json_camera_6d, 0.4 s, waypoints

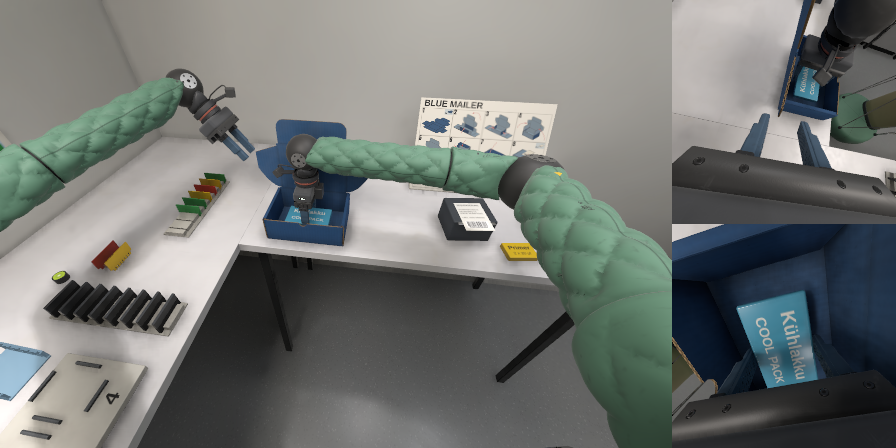R -80 -25 830, 0 73 68, 15 -67 72, 75. L -256 -207 795, 61 65 45, -13 64 -75, 40. Base. Head -7 42. Camera 1385, 0 -73 -68
{"right": {"position": [-0.080, -0.025, 0.830], "rotation": [-0.988, -0.103, 0.111, 0.152, -0.674, 0.723], "gripper": 0.075}, "left": {"position": [-0.256, -0.207, 0.795], "rotation": [0.784, -0.402, -0.474, -0.125, 0.645, -0.754], "gripper": 0.040}, "base": [0.000, 0.000, 0.000], "head": [-0.128, 0.740]}

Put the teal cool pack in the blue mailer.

{"right": {"position": [-0.080, -0.011, 0.840], "rotation": [-0.988, -0.107, 0.107, 0.151, -0.678, 0.719], "gripper": 0.090}, "left": {"position": [-0.256, -0.207, 0.794], "rotation": [0.784, -0.402, -0.473, -0.125, 0.644, -0.754], "gripper": 0.040}, "base": [0.000, 0.000, 0.000], "head": [-0.127, 0.739]}
